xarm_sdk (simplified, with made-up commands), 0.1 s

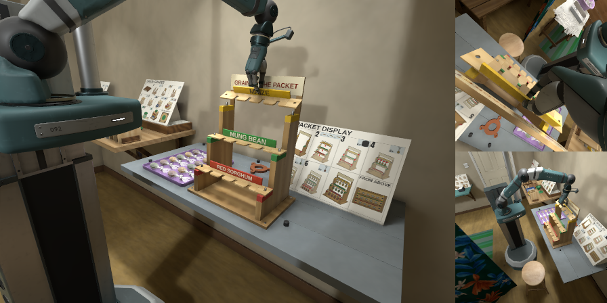R 335 537 404, 2 45 -89, -17 -88 -45, 0, tips 16 37 123, 16 54 124, 6 45 63. Base. Camera 646 -222 446, -46 82 -33, 86 50 4
arm.set_servo_cartesian([335.1, 537.0, 404.1, -153.1, 3.2, -9.2])
arm.set_gripper_position(0)
arm.move_thumb(15.6, 37.4, 123.1)
arm.move_index(16.4, 54.3, 124.3)
arm.move_middle(6.2, 45.0, 62.8)
base.move(0.0, 0.0, 0.0)

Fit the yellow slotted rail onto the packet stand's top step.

arm.set_servo_cartesian([330.5, 541.8, 401.8, -153.2, 3.3, -9.1])
arm.move_thumb(14.6, 42.4, 122.1)
arm.move_index(18.0, 47.7, 121.8)
arm.move_middle(6.1, 45.0, 62.6)
